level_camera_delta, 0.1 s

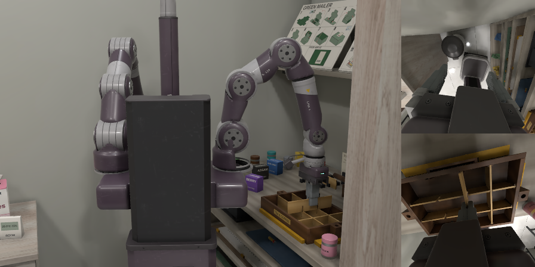R 356 529 1316, -1 100 -2, 35 -1 -94, 3. L -260 472 1695, 0 100 0, 100 0 2, 94. Base. Camera 605, 0 22 97, 100 1 0

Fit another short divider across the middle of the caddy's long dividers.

R500503499500500500497 L500500500500500500500 B500500500
